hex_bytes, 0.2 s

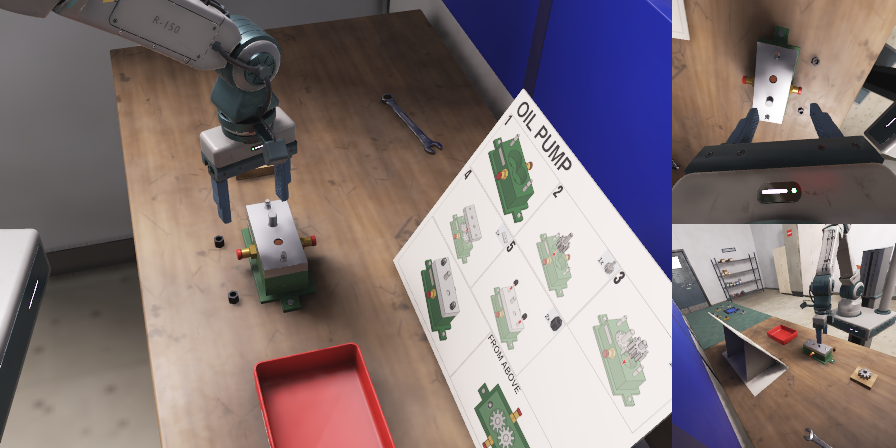R -103 725 801, -1 100 0, -85 -1 -52, 74. Camera 830, 1 69 72, 100 -1 0

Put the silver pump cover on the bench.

8A976984980D812A61543
